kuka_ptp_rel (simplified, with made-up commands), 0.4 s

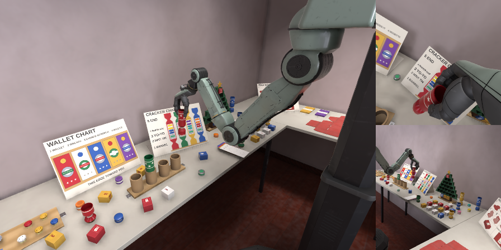R joints 3 30 110 1 -105 6, 684 -4 310, -2 7 -100, 99 -11 -3, 39, tips 20 24 149, 31 82 150, 8 83 150, -14 52 67. Torso joints 699. Base. Camera -130 704 727, 67 -62 -42, -69 -73 -2

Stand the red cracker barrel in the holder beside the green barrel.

PTP_REL {A1 -7.01, A2 2.27, A3 -2.75, A4 5.12, A5 -0.01, A6 1.10}
GRIP(24.1)
